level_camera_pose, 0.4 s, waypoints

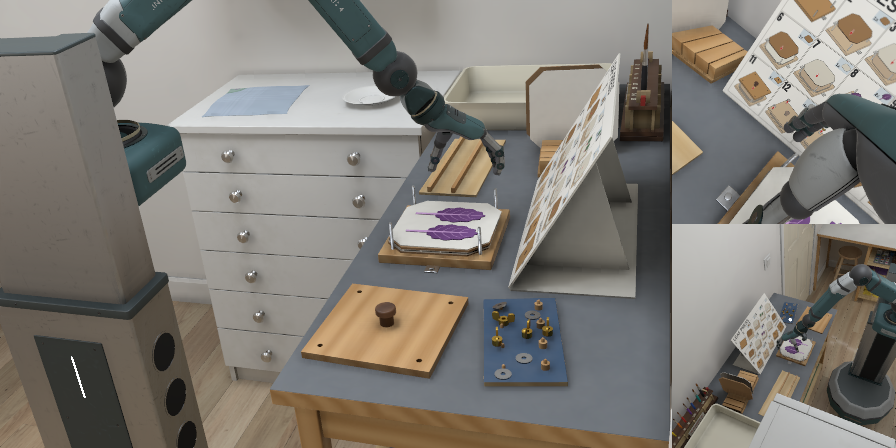R 166 602 1416, 0 97 23, 99 4 -15, 96, tips 15 -12 123, 21 106 124, 4 106 125. Base. Camera 711, -5 44 90, 99 12 0
R542651604500597523599504485096t500500500i500500500m500500500 B500500500

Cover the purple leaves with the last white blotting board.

B606500500
